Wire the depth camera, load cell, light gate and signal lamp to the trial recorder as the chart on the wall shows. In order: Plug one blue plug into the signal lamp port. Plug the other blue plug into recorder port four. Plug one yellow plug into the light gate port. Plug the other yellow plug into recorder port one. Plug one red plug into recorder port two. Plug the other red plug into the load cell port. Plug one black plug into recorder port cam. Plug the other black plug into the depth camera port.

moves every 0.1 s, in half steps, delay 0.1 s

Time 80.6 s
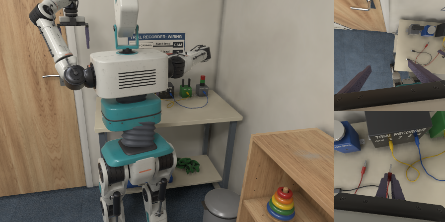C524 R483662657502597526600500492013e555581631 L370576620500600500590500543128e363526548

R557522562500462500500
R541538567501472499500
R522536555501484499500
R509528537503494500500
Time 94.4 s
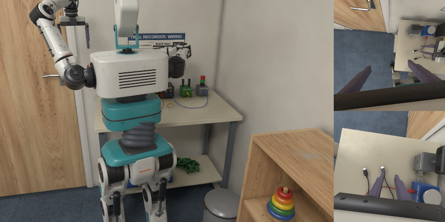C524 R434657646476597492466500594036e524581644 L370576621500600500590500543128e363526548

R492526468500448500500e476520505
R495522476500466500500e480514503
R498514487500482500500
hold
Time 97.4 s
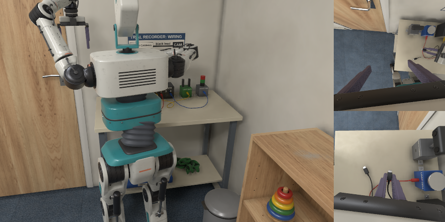C524 R444657650470595502504500600016e536581641 L370576621500600500590500543128e363526548

R555504536502574510500
R556504534504574510500e550502473
R556504534506574508500e538500478
R556504537507574507500
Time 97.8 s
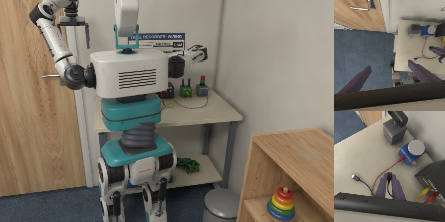C524 R456658658469593522557500582016e549582635 L370576621500600500590500543128e363526548

R559506540506574506500
R562512542507572504500
R559532554507562504500
R552550564506546503500
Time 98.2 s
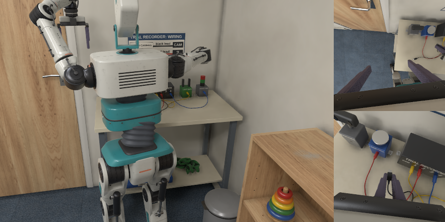C524 R469660667482590540591500541016e554584632 L370576621500600500590500543128e363526548

R538550556503528500500
R522536538500514500500e493506504
R510518518500506500500
R500504506
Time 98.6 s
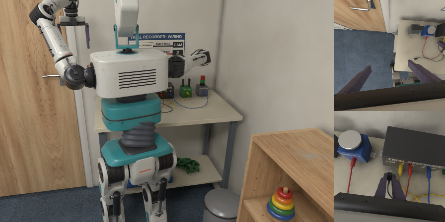C524 R476670678490589544598500522016e553587632 L370576621500600500590500543128e363526548

hold
R500500500
R499500501
R493500513
R486500523
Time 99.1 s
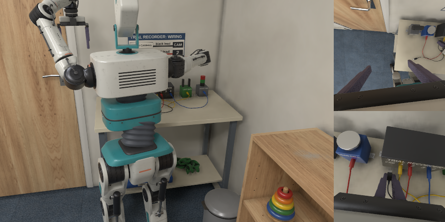C524 R476670678490589544598500522016e553587633 L370576621500600500590500543128e363526548

R488500524
R492498520
R496498516
R496498518
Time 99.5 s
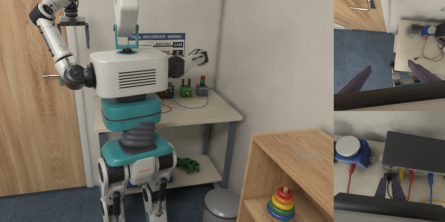C524 R474670682490590543598500522016e550587634 L370576621500600500590500543128e363526548

R496498518504500501500
hold
hold
hold
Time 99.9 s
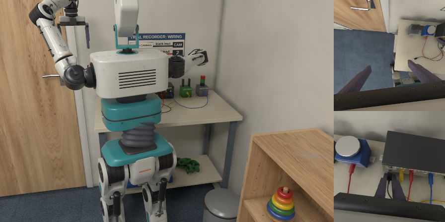C524 R474670682491590542598500522016e550588635 L370575620500600500590500543128e363526548

R499498510
R500498503504500501500
R500496497
R503494494
R503496494500500500500
